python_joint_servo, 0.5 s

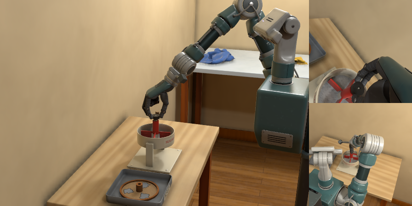R joints 153 2 -146 113 118 -14 53, 493 74 190, 0 1 -100, 87 49 1, 22, tips 14 28 124, 24 65 125, 6 65 125, -10 43 56, -22 42 51. Torso joints 571. Base. Camera -152 1510 826, 39 -85 -35, -91 -41 0
arm.servo_j([2.677, 0.026, -2.554, 1.970, 2.060, -0.247, 0.925])
arm.gripper.move(0.022)
arm.move_thumb(0.014, 0.028, 0.124)
arm.move_index(0.024, 0.065, 0.125)
arm.move_middle(0.006, 0.065, 0.125)
arm.move_ring(-0.010, 0.043, 0.056)
arm.move_little(-0.022, 0.042, 0.051)
torso.move(0.571)
base.move(0.000, 0.000, 0.000)

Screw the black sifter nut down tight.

arm.servo_j([2.645, -0.152, -2.395, 1.837, 1.990, -0.890, 1.902])
arm.gripper.move(0.007)
arm.move_thumb(0.018, 0.044, 0.120)
arm.move_index(0.022, 0.056, 0.122)
arm.move_middle(0.006, 0.057, 0.122)
arm.move_ring(-0.010, 0.042, 0.056)
arm.move_little(-0.021, 0.041, 0.052)
